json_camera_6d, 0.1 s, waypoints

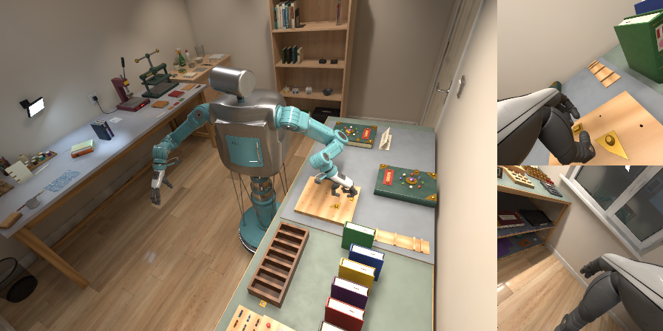R -433 150 1325, 15 76 63, -37 64 -67, 96, tips 15 -12 123, 21 106 124, 4 106 125. L 440 147 1193, 17 80 58, -93 -5 36, 16, tips 17 -25 107, 17 -69 107, 6 -44 74. Base. Camera 1014, -15 -76 -63
{"right": {"position": [-0.433, 0.150, 1.325], "rotation": [0.917, 0.131, -0.378, -0.369, 0.639, -0.675], "gripper": 0.096, "thumb": [0.015, -0.012, 0.123], "index": [0.021, 0.106, 0.124], "middle": [0.004, 0.106, 0.125]}, "left": {"position": [0.440, 0.147, 1.193], "rotation": [-0.315, 0.601, -0.734, -0.933, -0.054, 0.356], "gripper": 0.016, "thumb": [0.017, -0.025, 0.107], "index": [0.017, -0.069, 0.107], "middle": [0.006, -0.044, 0.074]}, "base": [0.000, 0.000, 0.000]}

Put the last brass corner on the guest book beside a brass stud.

{"right": {"position": [-0.433, 0.149, 1.325], "rotation": [0.917, 0.130, -0.378, -0.369, 0.639, -0.675], "gripper": 0.096, "thumb": [0.015, -0.012, 0.123], "index": [0.021, 0.106, 0.124], "middle": [0.004, 0.106, 0.125]}, "left": {"position": [0.420, 0.175, 1.209], "rotation": [-0.455, 0.624, -0.635, -0.871, -0.163, 0.464], "gripper": 0.016, "thumb": [0.017, -0.024, 0.107], "index": [0.017, -0.069, 0.107], "middle": [0.007, -0.044, 0.074]}, "base": [0.000, 0.000, 0.000]}
